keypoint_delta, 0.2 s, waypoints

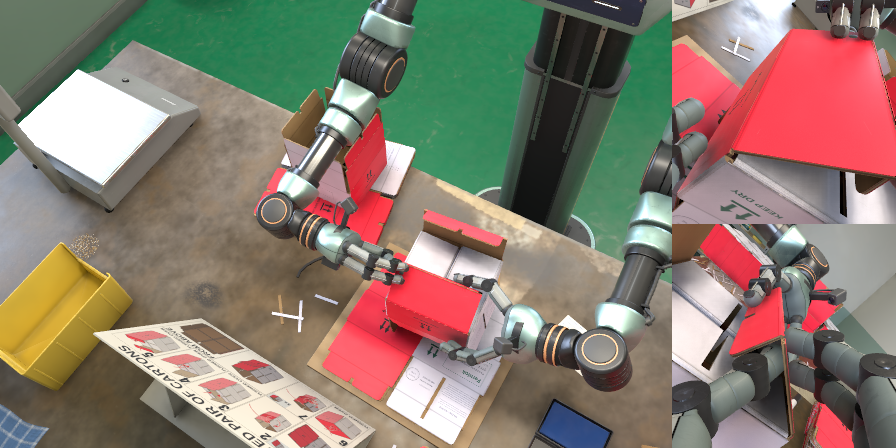R -3 919 454, 87 2 -50, -33 -72 -61, 0, tips 0 -6 144, 12 7 145, -12 7 146. L 88 962 390, -80 36 48, 19 -61 77, 98, tips 0 58 146, 12 -56 147, -12 -57 147. Base. Camera 1151, -10 85 51, 99 12 0

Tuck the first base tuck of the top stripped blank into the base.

R500500499500501501500501501t500500500i500500500m500500500 L500500499499504497500498504t500498500i500500500m500500500 B500499500
